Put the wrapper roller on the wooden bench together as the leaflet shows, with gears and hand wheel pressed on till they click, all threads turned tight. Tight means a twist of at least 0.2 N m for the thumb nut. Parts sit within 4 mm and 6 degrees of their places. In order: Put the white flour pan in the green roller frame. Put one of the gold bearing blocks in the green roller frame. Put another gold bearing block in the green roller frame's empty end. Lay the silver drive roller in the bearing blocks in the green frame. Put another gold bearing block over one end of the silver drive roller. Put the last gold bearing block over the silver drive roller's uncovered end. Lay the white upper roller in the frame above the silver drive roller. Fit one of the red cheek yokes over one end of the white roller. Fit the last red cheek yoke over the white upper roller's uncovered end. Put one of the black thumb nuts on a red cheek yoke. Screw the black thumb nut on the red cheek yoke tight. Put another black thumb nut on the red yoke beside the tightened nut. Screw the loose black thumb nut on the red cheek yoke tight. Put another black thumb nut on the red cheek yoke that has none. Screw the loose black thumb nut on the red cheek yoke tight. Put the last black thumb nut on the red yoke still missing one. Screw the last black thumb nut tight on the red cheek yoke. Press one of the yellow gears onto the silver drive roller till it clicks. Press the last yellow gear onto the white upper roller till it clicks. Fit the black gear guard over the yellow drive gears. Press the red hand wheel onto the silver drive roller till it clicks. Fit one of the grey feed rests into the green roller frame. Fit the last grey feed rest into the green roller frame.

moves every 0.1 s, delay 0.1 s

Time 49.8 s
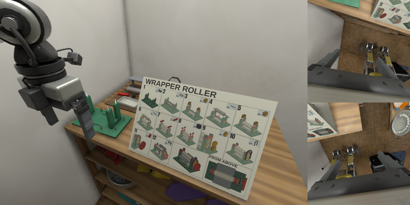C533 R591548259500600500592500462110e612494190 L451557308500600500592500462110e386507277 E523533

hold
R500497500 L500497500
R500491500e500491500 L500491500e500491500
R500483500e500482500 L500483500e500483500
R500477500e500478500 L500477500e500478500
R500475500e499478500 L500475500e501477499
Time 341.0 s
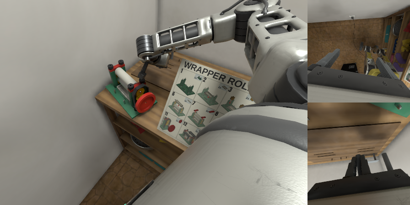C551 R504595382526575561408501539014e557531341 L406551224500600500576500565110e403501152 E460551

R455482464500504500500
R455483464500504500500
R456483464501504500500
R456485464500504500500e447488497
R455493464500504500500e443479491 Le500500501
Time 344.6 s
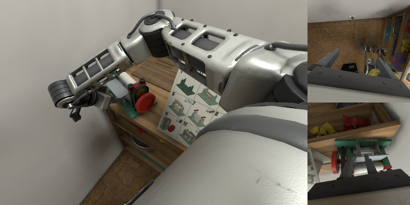C551 R461600341533575558414500550034e505533333 L406551224500600500576500565110e403502152 E460551

R528457522500502499500e529461514
R540471531499504499500e541475516
R545482535499504500500e547486515
R548489536500504500500e550489512
R550492535500504500500
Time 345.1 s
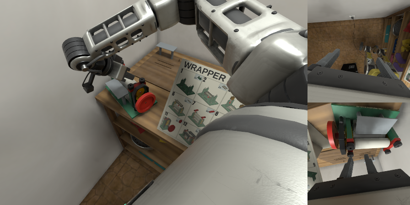C551 R481584357537575555416500555034e527519341 L406551224500600500576500565110e403501152 E460551

R551494534500504500500
R552496533500504500500
R553498532500504499500
R553500530500504499500
R553502529501504500500
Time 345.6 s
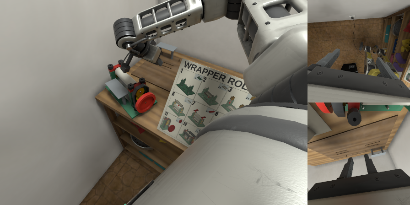C551 R509583375541575552421501561034e555519341 L406551224500600500576500565110e403501152 E460551

R555503528501504500500
R555505526500504500500
R556508524500504500500
R556509523500504500500
R556511521501503499500
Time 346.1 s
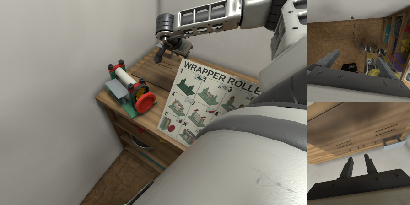C551 R540586389544575549426500567034e578524333 L406551224500600500576500565110e403501152 E460551

R556513520501503499500
R557514518500504500500
R557516517500504500500
R556517515501504500500
R556519514501503500500
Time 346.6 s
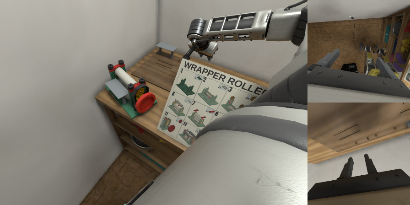C551 R571594399548575546430500572034e591529324 L406551224500600500576500565110e403501152 E460551

R555520513500503500500
R552520510500503500500
R547519508501503500500
R537515506
R525511504500501499500
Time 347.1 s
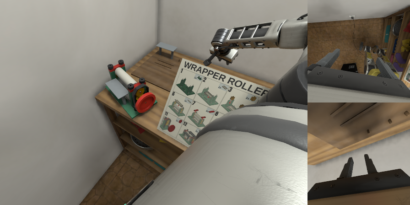C551 R597605404550574544434500575034e594530321 L406551224500600500576500565110e403501152 E460551

R512505502
R503501501500501500500
hold
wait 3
R499500500
R499501500
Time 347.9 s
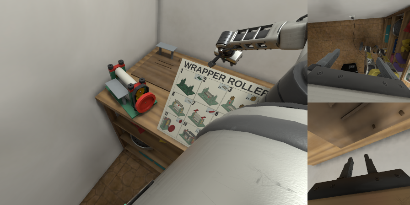C551 R600606405551574543435500576034e594530321 L406551224500600500576500565110e403501152 E460551

hold
hold
hold
B500500504
B500500518
R499500500 B500500536
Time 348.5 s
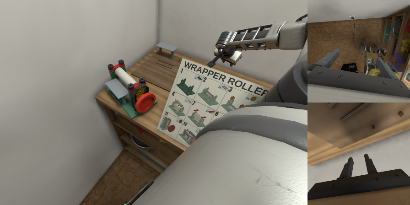C551 R600606405551574543435500576034e592530322 L406551224500600500576500565110e404501150 E460551

R497499500 B500500551
L500500499 B500500559
L500500499 B500500561
R500500500 B500500555
B500500542
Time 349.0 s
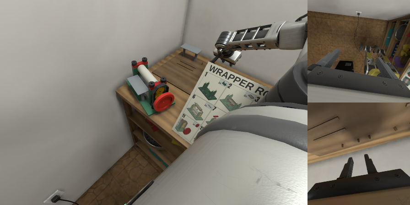C551 R599606405551574543435500576034e594530322 L406551223500600500576500565110e403502152 E460551

R501500500 B500500524
R502500500 B503500508
R503501499 L500500501 B514500500
R501501500 B530500498
L498501503 B544500499
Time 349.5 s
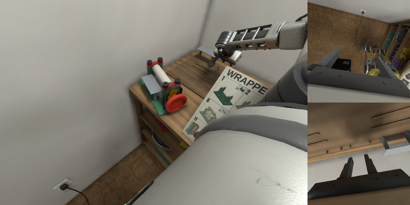C551 R600606405551574543435500576034e593531322 L406551224499600500576500565110e403502152 E460551

B551500500
B551500501
B543500501
B530500500
B513500500
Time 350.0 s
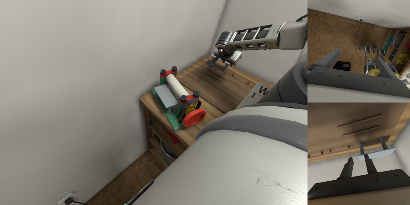C551 R600606404551574543435501576034e593530322 L406551224500600500576500564110e403501152 E460551

hold
hold
hold
hold
hold
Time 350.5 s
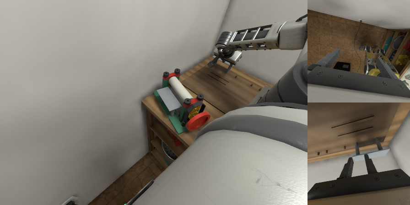C551 R600606404551574543435500576034e594530321 L406551224500600500576500565110e403501152 E460551

hold
R501508498
R503516497500499500500
R507521499
R510522503
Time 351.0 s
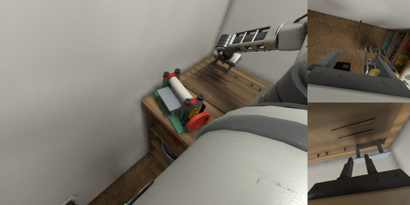C551 R601611404551574544434500576034e592531323 L406551224500600500576500565110e403501152 E460551

R511522508
R512521510
R513519511
R512518511e485516508
R510515508
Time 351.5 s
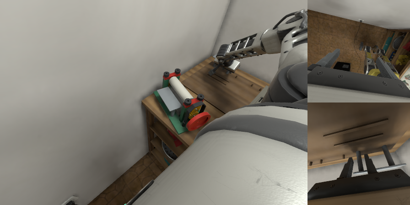C551 R607622409551574544434500576034e584537329 L406551224500600500576500565110e403501152 E460551

R507511505
R503504504
hold
hold
hold
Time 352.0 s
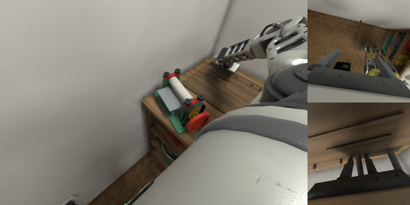C551 R610626411551574544434500575034e581540330 L406551224500600500576500565110e403501152 E460551

hold
hold
R501500499
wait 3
R500500500500500500466
R501500500
hold
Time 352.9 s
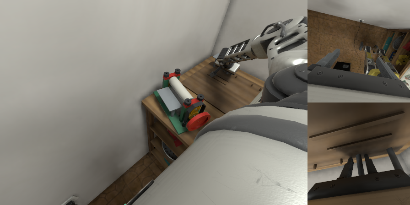C551 R610626411551574544434500575015e581540330 L406551224500600500576500565110e403501152 E460551

hold
hold
R501498499
R501491499
R500481499499499500500
R495471497496495500500
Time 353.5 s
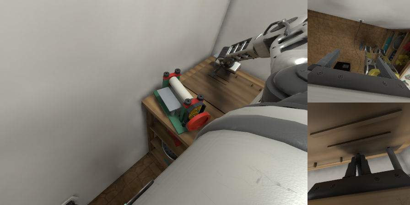C551 R610622410550575543434501575015e584537329 L406551224500600500576500565110e403501152 E460551

R487468493490489501500
R475475486482478501500
R466485480476467502500
R461491478474462503500
R460492477476460505500
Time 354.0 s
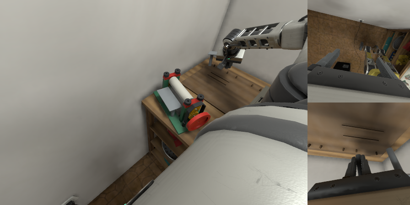C551 R599611403534587536411517542015e594531321 L406551224500600500576500565110e403501152 E460551

R460492477479458507500
R460492477481457509500
R460492477484456510500
R459491476488455512500
R460490476491455514500
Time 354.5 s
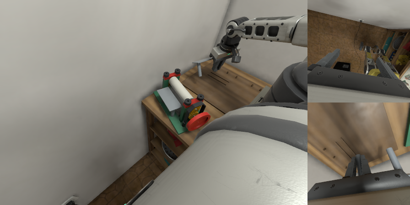C551 R575606389496599514412503452015e598529316 L406551224500600500576500565110e403501152 E460551

R460490476493456516500
R460490477496456517500
R460489476499457519500
R460489476502458521500
R461489476504459523500
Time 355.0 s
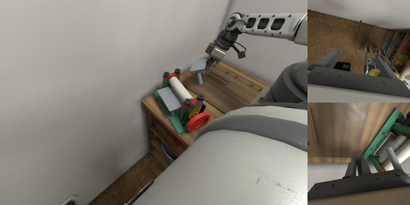C551 R554600376462592491478482404015e599529316 L406551224500600500576500565110e403501152 E460551

R461496476507460525500
R463506478509463525500
R472523483508472520500
R483538489505483514500
R492538495503492507500e482506517 Le500501500
